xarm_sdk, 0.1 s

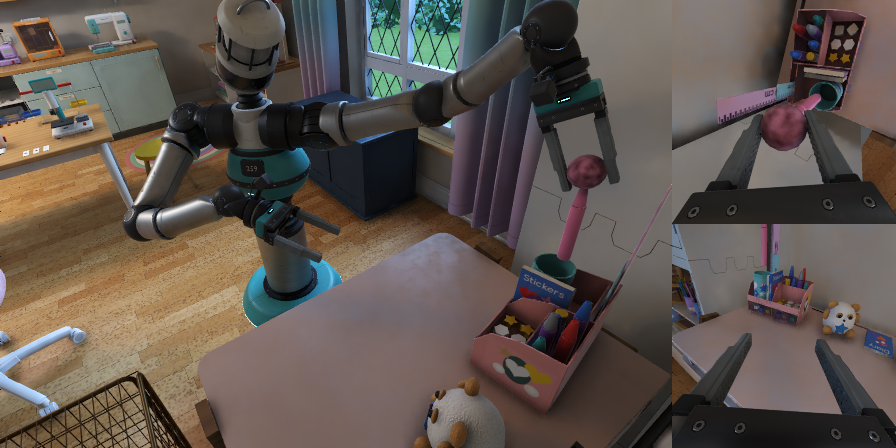R 324 253 170, 19 95 -26, 98 -19 1, 80. L 320 681 331, 29 38 -88, -34 -82 -47, 50. Camera 890 441 645, -78 -22 -59, -22 97 -8
right.set_servo_cartesian([324.4, 253.0, 169.9, 177.6, -74.9, 81.4])
right.set_gripper_position(850)
left.set_servo_cartesian([320.4, 680.8, 330.7, -152.0, -6.4, -25.8])
left.set_gripper_position(532)

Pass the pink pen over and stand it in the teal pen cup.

right.set_servo_cartesian([324.4, 252.7, 169.7, 177.6, -74.9, 81.4])
left.set_servo_cartesian([320.4, 680.9, 322.7, -152.5, -6.6, -25.8])
left.set_gripper_position(452)
